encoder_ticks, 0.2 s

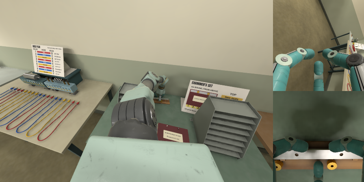R joints -22 73 -124 35 -89 -66 99, -162 -774 20, -1 -5 -100, -84 54 -2, 39, tips 0 -28 132, 24 14 132, -24 14 132. L joints -6 49 -32 129 -11 -61 -93, 462 286 162, 94 0 -34, 34 0 94, 17, tips 0 17 147, 14 -9 147, -15 -8 147. Torso joints 483. Base. Head -86 42. Camera 27 -86 726, 5 -74 -67, -100 -7 0
1796,2878,635,2444,1040,1297,3173,39,0,-28,132,24,14,132,-24,14,132,1980,2607,1688,3516,1927,1358,993,17,0,17,147,14,-9,147,-15,-8,147,483,0,0,2048,1071,2525

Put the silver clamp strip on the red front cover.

1797,2876,635,2441,1040,1300,3172,40,0,-28,132,24,14,132,-24,14,132,1980,2607,1688,3516,1927,1357,993,17,0,17,146,14,-9,147,-15,-8,147,483,0,0,2048,1071,2525
